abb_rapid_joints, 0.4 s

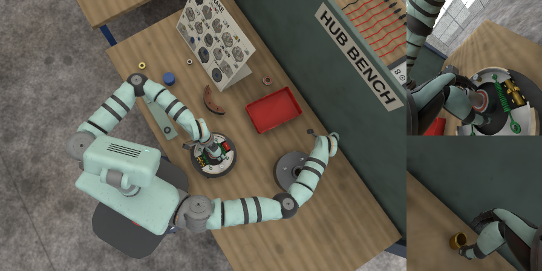R joints 68 76 -64 56 87 -58 55, 621 -590 66, 0 0 -100, 82 -57 0, 45, tips 13 10 105, 20 68 105, 5 69 106. L joints 96 18 -77 102 97 -59 21, 323 -180 85, 1 1 -100, 17 99 1, 56, tips 13 -5 105, 20 -73 105, 5 -74 106. Torso joints 200. Base. Camera 177 -212 1235, 16 9 -98, 49 -87 0
T_ROB_R: MoveAbsJ [67.6,76.4,-63.8,56.4,87.5,-58.0,54.8], vmax, fine, tool0;
T_ROB_R: g_MoveTo 45.4;
T_ROB_R: Set_thumb [12.8,10.3,104.6];
T_ROB_R: Set_index [20.3,68.1,105.1];
T_ROB_R: Set_middle [5.2,68.5,105.6];
T_ROB_L: MoveAbsJ [95.7,17.7,-77.1,102.0,96.7,-59.2,21.0], vmax, fine, tool0;
T_ROB_L: g_MoveTo 56.5;
T_ROB_L: Set_thumb [12.8,-4.7,104.8];
T_ROB_L: Set_index [19.7,-73.5,105.4];
T_ROB_L: Set_middle [5.3,-74.2,105.6];
Set_torso [200.4];
Set_base [0.0,0.0,0.0];

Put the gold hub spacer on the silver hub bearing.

T_ROB_R: MoveAbsJ [65.2,73.9,-64.0,54.1,85.4,-54.2,54.3], vmax, fine, tool0;
T_ROB_R: g_MoveTo 45.7;
T_ROB_R: Set_thumb [12.9,10.1,104.6];
T_ROB_R: Set_index [20.3,69.1,105.0];
T_ROB_L: MoveAbsJ [102.2,20.9,-72.6,103.7,105.4,-62.6,22.7], vmax, fine, tool0;
T_ROB_L: g_MoveTo 56.3;
T_ROB_L: Set_thumb [13.1,-4.9,104.9];
T_ROB_L: Set_index [19.6,-73.4,105.5];
T_ROB_L: Set_middle [5.2,-75.0,105.5];
Set_base [0.2,0.0,0.0];
